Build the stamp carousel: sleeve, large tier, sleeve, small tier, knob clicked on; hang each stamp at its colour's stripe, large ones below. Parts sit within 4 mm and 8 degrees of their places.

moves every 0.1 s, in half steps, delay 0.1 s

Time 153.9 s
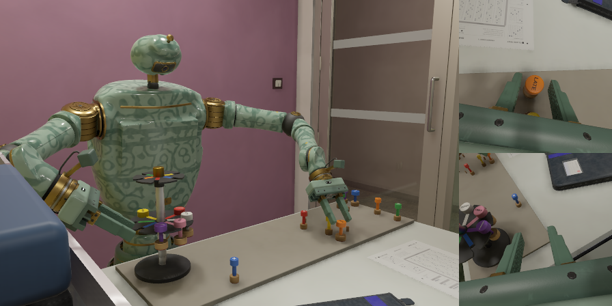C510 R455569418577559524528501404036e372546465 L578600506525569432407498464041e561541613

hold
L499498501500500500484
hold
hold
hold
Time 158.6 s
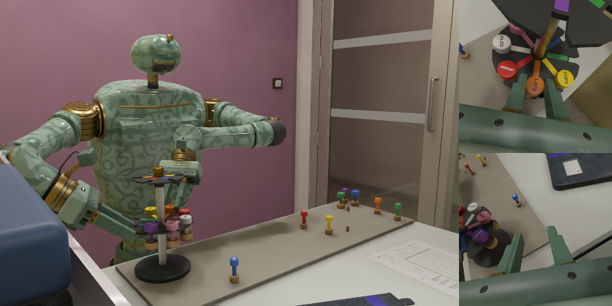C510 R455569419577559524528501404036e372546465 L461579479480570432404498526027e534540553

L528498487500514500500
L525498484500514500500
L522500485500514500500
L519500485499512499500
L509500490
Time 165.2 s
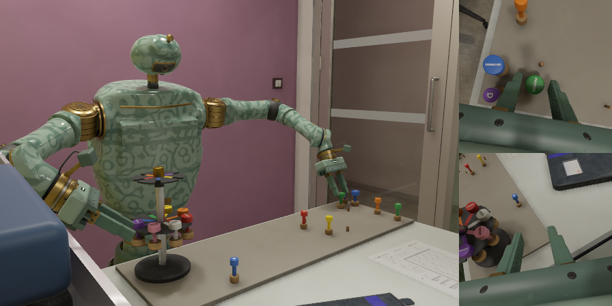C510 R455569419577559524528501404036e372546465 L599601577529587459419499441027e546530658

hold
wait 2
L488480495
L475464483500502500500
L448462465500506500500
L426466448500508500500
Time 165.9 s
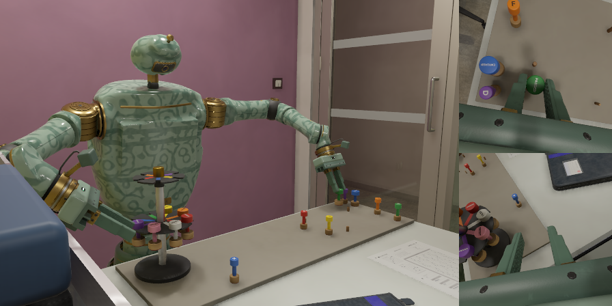C510 R455569419577559524528501404036e372546465 L596596575528587459419499442026e546529658

L417468440500508500500
L416468438500510500500
L414468440500510500500
L414468440499508501500
L414470440499508501500
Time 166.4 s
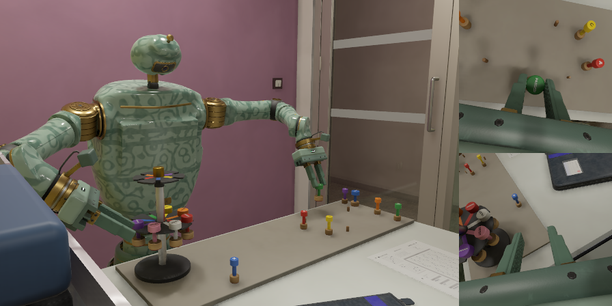C510 R455569419577559524528501404036e372546465 L572587559525587457414499449026e548530655

L414470440501508501500
L414468440501510501500e533498439
L413468439500510500500
L413466439500510500500
L414470440499510501500
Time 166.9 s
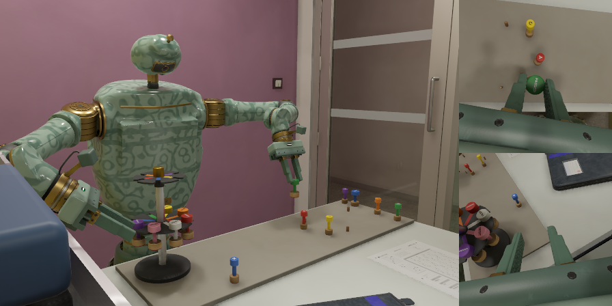C510 R455569419577559524528501404036e372546465 L549579542521587455410499456026e557530639

L414470440499508501500
L411472440500508500500
L409478440500510500500
L409484443499510501500e496474390
L406490446499508501500e488474387
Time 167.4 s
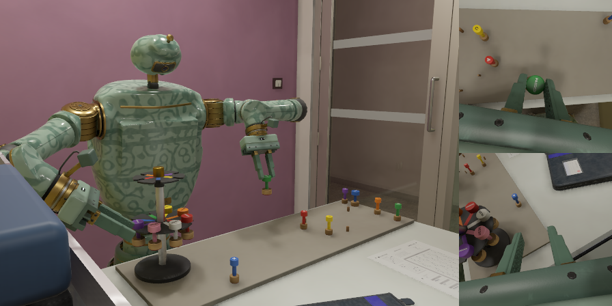C510 R455569418577559524528501404036e372546465 L524572526516587454407499464026e561527610

L403496449500508500500
L402502451500510500500
L402506453499510501500
L401508455499510501500
L402508453500510500500
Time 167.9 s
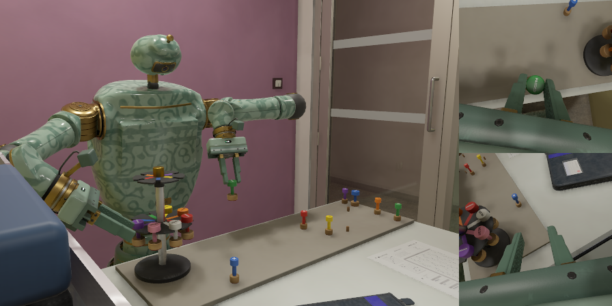C510 R455569419577559524528501404036e372546465 L498573512512587453404498472026e554522579

L402508453500510500500
L402508453499508501500
L402508453499508501500
L401508452499510501500
L401508452499510501500
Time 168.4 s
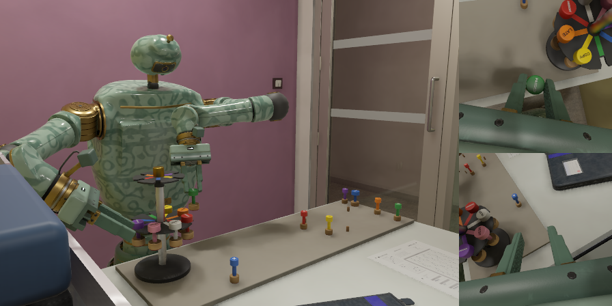C510 R455569419577559524528501404036e372546465 L471575499509588453402499480026e536520554

L402508453499510501500
L404508455499510501500e418522451
L410508457499508501500e423524461
L430506464499506501500
L452502476499506501500
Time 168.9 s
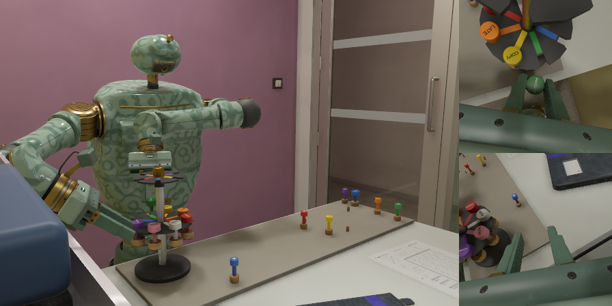C510 R455569418577559524528501404036e372546465 L445578487504588452401498487026e513524539

L477500487
L494500495
hold
hold
L511498491499500499500
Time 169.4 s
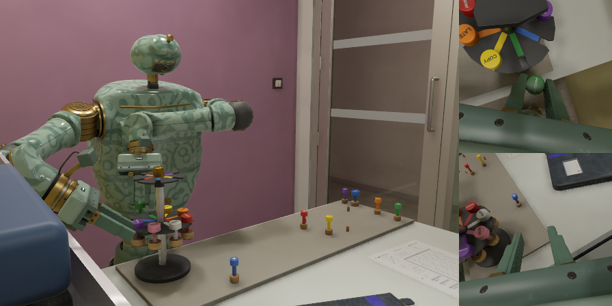C510 R455569419577559524528502404036e372546465 L441578485503588452401498489026e507526537

L520500480
L523502477
L521502476
L519502479
L520502483500502500500
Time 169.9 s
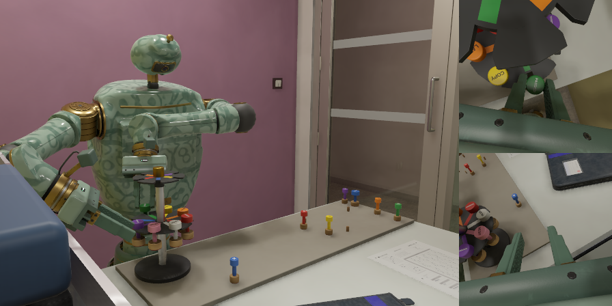C510 R455569419577559524528501404036e372546465 L445579479503587451401498489026e509527537

L523500499500512500500
L526500513497524500500
L529500518497528500500
L532500515500530500500
L535500509501530499500
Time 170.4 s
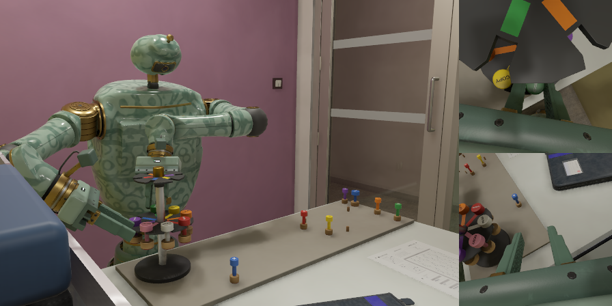C510 R455569419577559524528501404036e372546465 L452579480495587450400498507026e518531541

L536500505500530500500
L534500501500530500500
L534500495500530500500
L533500490500530500500
L533500487501530499500
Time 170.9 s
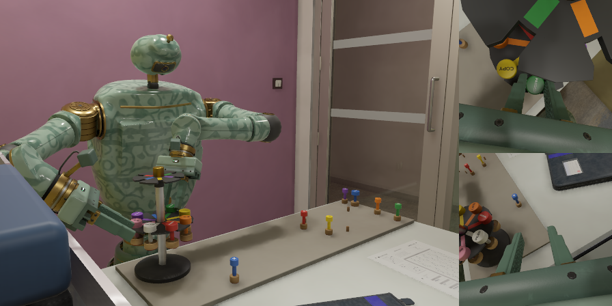C510 R455569419577559524528501404036e372546465 L462579480481586453406498535026e529536549

L529500483501530499500
L526498480500530500500
L523500477500528500500
L520500478499524499500
L509500487499514499500
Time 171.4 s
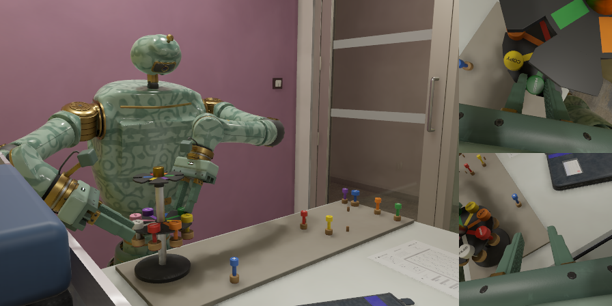C510 R455569419577559524528501404036e372546465 L469579474469587461419498559026e532540551

L501500496
hold
L499500501500502500510
hold
L499500501500500500500
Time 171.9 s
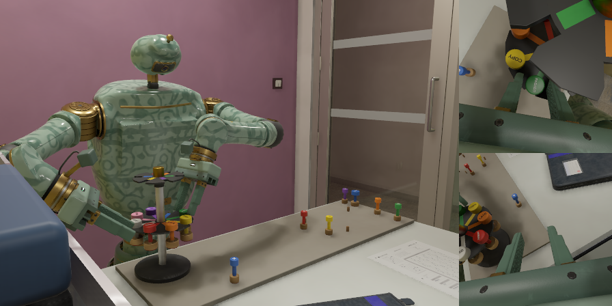C510 R455569419577559524528501404036e372546465 L470580473467586462422498563036e532541551

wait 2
L500498500
hold
L500494503
L508476512
L520460523500498500504
L542464543500490500500
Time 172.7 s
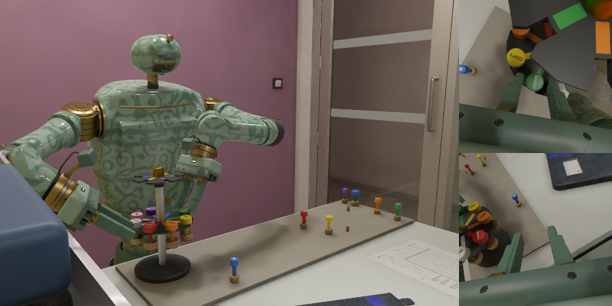C510 R455569418577559524528502404036e372546465 L471576474468586462422499563037e533540552

L564476560499482499500
L581494569497476500500
L586506571497472500500
L586512571499470499500
L586514571499470499500
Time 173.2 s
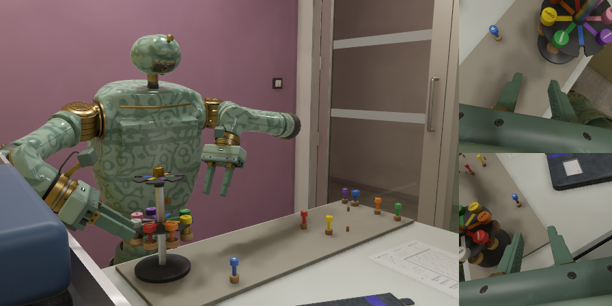C510 R455569419577559524528502404036e372546465 L491573491476586454411500546040e548537569

L586514571497472500500
L588512573497472500500
L588512573500470500500
L588514573500470500500
L586514571499470499500
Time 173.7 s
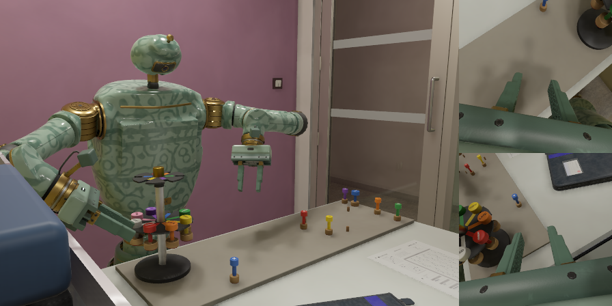C510 R455569419577559524528502404036e372546465 L515577510490584447402501520040e559538596

L588512573499470499500
L588512573497472500500
L587514574497472500500
L588512573499470499500
L586510571499470499500
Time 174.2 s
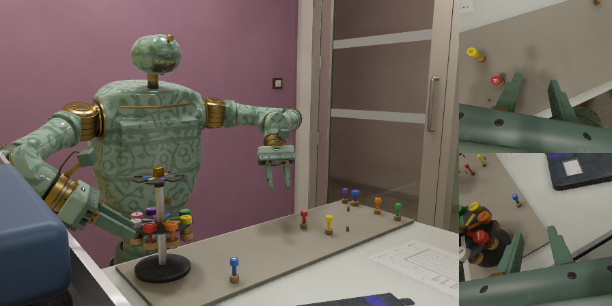C510 R455569419577559524528502404036e372546465 L539580529505583444400501492040e560537626

L585512573499472499500
L587512574496472499500
L588512576496470499500
L588512576499470499500
L587512574499470499500
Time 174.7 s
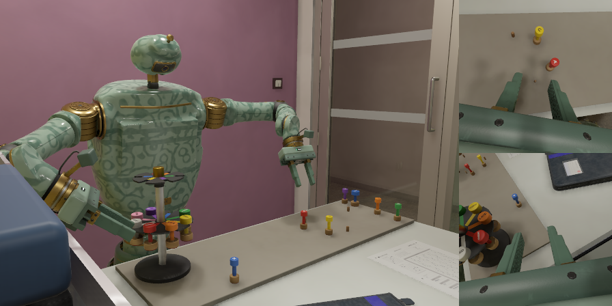C510 R455569419577559524528501404036e372546465 L563584549521581446406501465040e552531649

L585510573499472499500
L585510573499472499500
L587512574497470500500e476486530
L585510576496470499500e479492524
L585510576497472497500e481492521
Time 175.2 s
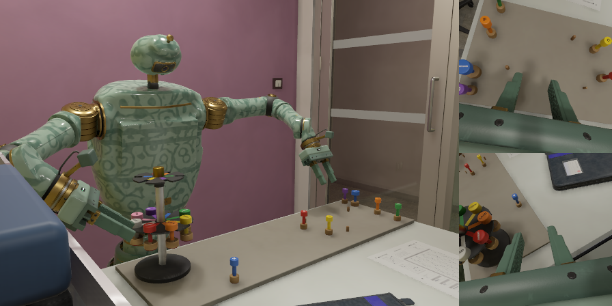C510 R455569419577559524528502404036e372546465 L587587569535580452419500441040e544525661

L584510574499472499500e488496513
L578512569497472500500
L563506556499478499500
L542506540499484499500
L522502520
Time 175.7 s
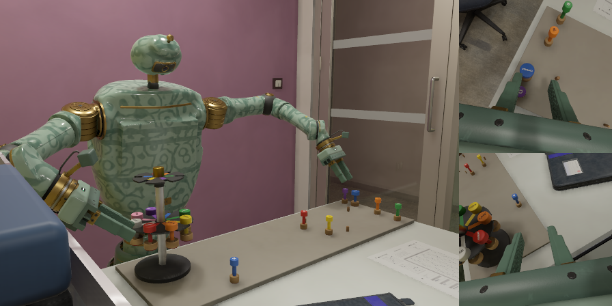C510 R455569419577559524528501404036e372546465 L607590586546579459435499424040e541524664

hold
hold
hold
hold
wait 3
L507514493
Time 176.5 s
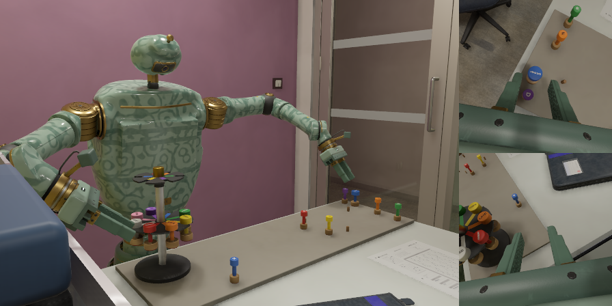C510 R455569419577559524528501404036e372546465 L609590588548578460437499422040e541524664

L515528486
L520536483
L519536482
L516530485
L512520489
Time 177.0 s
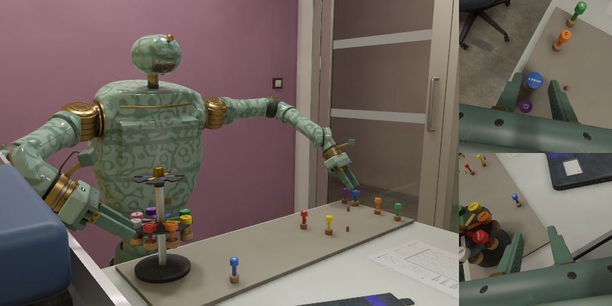C510 R455569419577559524528501404036e372546465 L613598584547579460437498422040e545527659

L507510495
hold
hold
L499498501500500500484
hold
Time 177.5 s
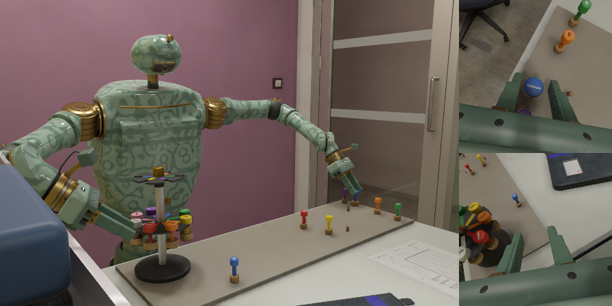C510 R455569419577559524528501404036e372546465 L615601582547578460437499422040e547529657

hold
hold
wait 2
L488482492500504500500
L471466482500508500500
L444464464500516500500
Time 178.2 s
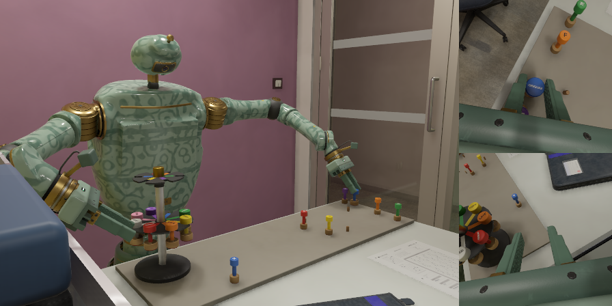C510 R455569419577559524528502404036e372546465 L613598581547578459435499424027e547529657

L422470449500524500500
L410474442500528500500
L407474439500528500500
L407476439500528500500
L406478440499530501500
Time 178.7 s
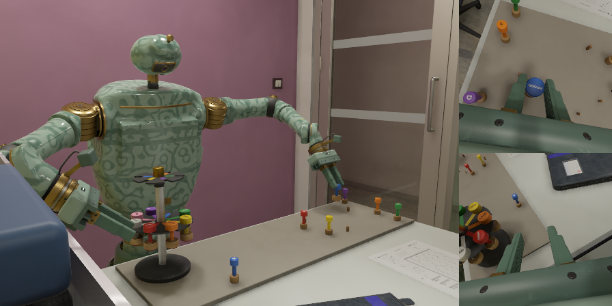C510 R455569419577559524528501404036e372546465 L591590567537578450420499440027e545526659

L404482439499530501500
L404484439499528501500
L406486440499528501500
L406488440500528500500
L406490440500528500500
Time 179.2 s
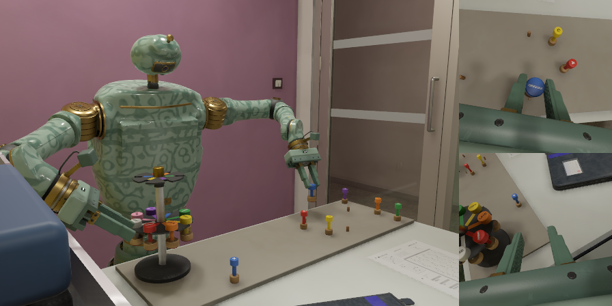C510 R455569419577559524528501404036e372546465 L565586551522578442407499464027e548529655

L404492442500528500500
L404492442500528500500e529520440
L404490439500530500500
L404490439500530500500
L402494442500528503500
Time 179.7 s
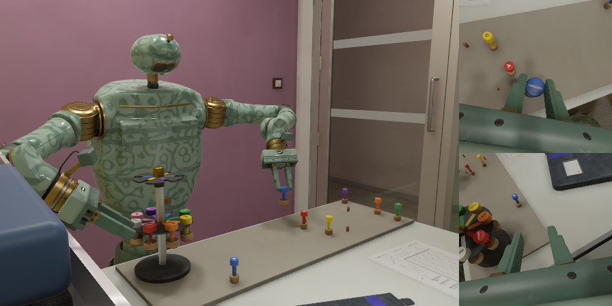C510 R455569419577559524528501404036e372546465 L539584535506579438401499490027e556535640

L402492442499528501500
L404490442500528500500
L404490442500528500500
L405492445499528501500e501510397
L405492445499528501500
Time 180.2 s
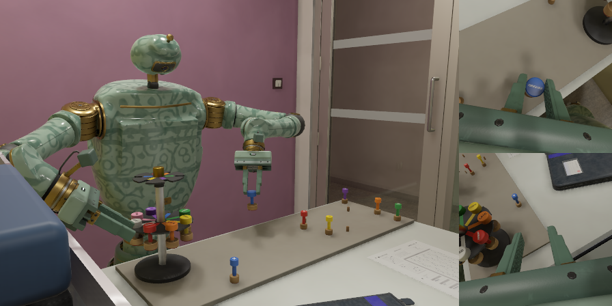C510 R455569419577559524528501404036e372546465 L512582519489579439401499517027e560542614

L405490445500528500500
L405490445500528500500
L405490445499528501500
L406490443499528501500
L407492445499528501500
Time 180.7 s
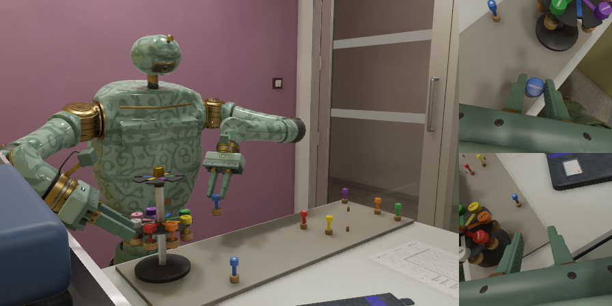C510 R455569419577559524528501404036e372547465 L486580503473579444409498542027e556543585

L408492447499528501500
L412492449500526500500
L431492460499520499500
L452494473497514500500
L477496487
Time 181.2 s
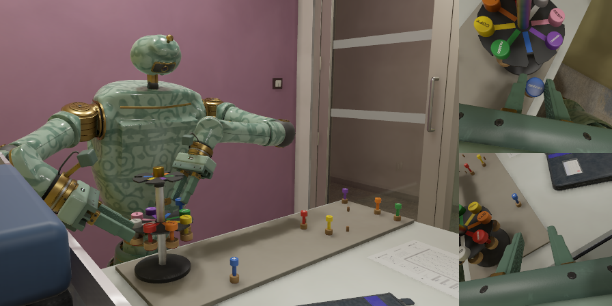C510 R455569418577559524528502404036e372547465 L463578490461579452421499561027e543543562

hold
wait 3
L501498501
hold
L501500501
L501500501
